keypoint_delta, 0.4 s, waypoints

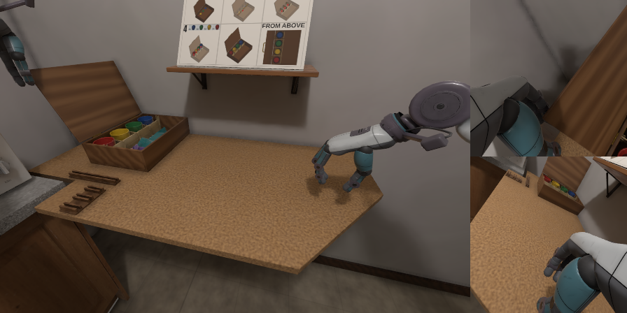R 268 318 393, 0 100 0, -80 0 60, 40, tips 21 28 153, 30 88 155, 6 88 154. L -675 103 649, 12 99 -9, 78 -15 -61, 45, tips 21 -26 153, 30 -91 155, 6 -91 154. Base. Head 10 32. Camera 1326, 0 52 85, 100 0 0

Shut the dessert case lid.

R500500500500501500500501500t500500500i500500500m500500500 L510501535498500501498499501t500500500i500500500m500500500 E499500
